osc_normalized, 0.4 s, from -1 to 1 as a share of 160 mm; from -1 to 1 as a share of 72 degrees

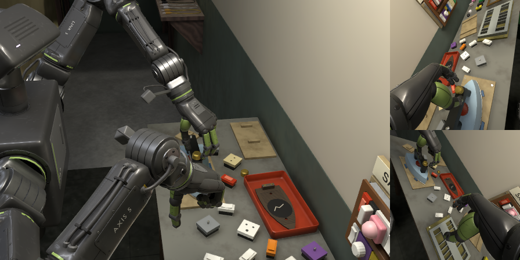R 378 -276 212, 0 0 -100, 82 57 0, 68, tips 15 5 125, 24 88 126, 6 88 126, -10 40 66, -21 39 59. L 436 16 137, 0 1 -100, -72 69 1, 37, tips 15 -21 124, 23 -72 125, 6 -72 125, -10 -41 66, -21 -39 59. Base. Camera 271 -856 782, 15 82 -55, 99 -16 3

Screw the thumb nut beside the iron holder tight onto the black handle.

[-0.007, -0.003, 0.002, 0.000, 0.000, 0.000, -0.42, 0.000, 0.000, 0.000, 0.000, 0.000, 0.000, 0.000, 0.000, 0.000, 0.000, 0.000, 0.000, 0.000, 0.000, 0.000, -0.006, 0.009, 0.006, -0.003, 0.001, 0.490, 0.24, 0.000, 0.000, 0.000, 0.000, 0.000, 0.000, 0.000, 0.000, 0.000, 0.000, 0.000, 0.000, 0.000, 0.000, 0.000, 0.000, 0.000, 0.000]
